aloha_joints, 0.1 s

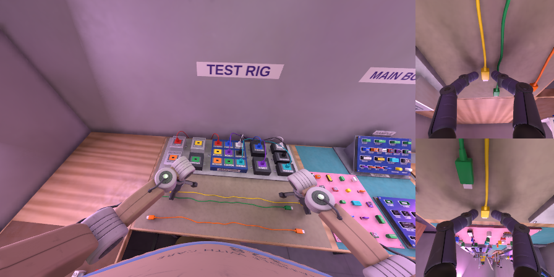R joints 1 27 -20 95 3 -97 21, 298 -440 819, -4 -47 -88, 100 -8 0, 24, tips 0 -20 146, 0 20 147. L joints 21 1 -43 75 -6 -102 41, 356 169 819, 3 34 -94, -100 9 0, 23, tips 0 20 146, 0 -19 146. Torso joints 622. Base. Head 0 48. Camera 94 -1 1490, 67 0 -75, 0 -100 0
[0.373, 0.020, -0.759, 1.308, -0.109, -1.775, 0.716, 0.18, 0.000, 0.020, 0.146, 0.000, -0.019, 0.146, 0.012, 0.477, -0.347, 1.650, 0.044, -1.699, 0.373, 0.19, 0.000, -0.020, 0.146, 0.000, 0.020, 0.147, 0.622, 0.000, 0.000, 0.000, 0.002, 0.839]

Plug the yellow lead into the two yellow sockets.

[0.373, 0.025, -0.772, 1.302, -0.109, -1.760, 0.721, 0.11, 0.000, 0.015, 0.146, 0.000, -0.015, 0.146, 0.016, 0.474, -0.350, 1.638, 0.044, -1.688, 0.374, 0.12, 0.000, -0.016, 0.146, 0.000, 0.015, 0.147, 0.622, 0.000, 0.000, 0.000, 0.002, 0.839]
